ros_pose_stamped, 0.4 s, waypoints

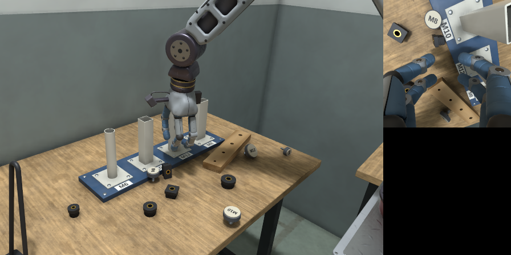R 840 173 865, 10 -3 -99, 93 -36 11, 34, tips 18 -25 146, 18 25 147, -18 25 147, -18 -25 147. Base. Camera 318 695 1261, 60 -67 -44, -72 -69 6
pose: {position: {x: 0.8401, y: 0.1730, z: 0.8653}, orientation: {x: 0.823, y: 0.566, z: 0.034, w: 0.042}}
gripper: {position: 0.0337}
thumb: {thumb_x: 0.0184, thumb_y: -0.0251, thumb_z: 0.1464}
index: {index_x: 0.0184, index_y: 0.0246, index_z: 0.1470}
middle: {middle_x: -0.0184, middle_y: 0.0248, middle_z: 0.1466}
ring: {ring_x: -0.0184, ring_y: -0.0251, ring_z: 0.1465}
base: {forward: 0.0000, left: 0.0000, turn_left: 0.000}

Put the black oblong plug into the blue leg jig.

pose: {position: {x: 0.8364, y: 0.1902, z: 0.8079}, orientation: {x: 0.829, y: 0.557, z: 0.021, w: 0.036}}
gripper: {position: 0.0333}
thumb: {thumb_x: 0.0184, thumb_y: -0.0240, thumb_z: 0.1464}
index: {index_x: 0.0184, index_y: 0.0246, index_z: 0.1469}
middle: {middle_x: -0.0184, middle_y: 0.0250, middle_z: 0.1466}
ring: {ring_x: -0.0184, ring_y: -0.0241, ring_z: 0.1465}
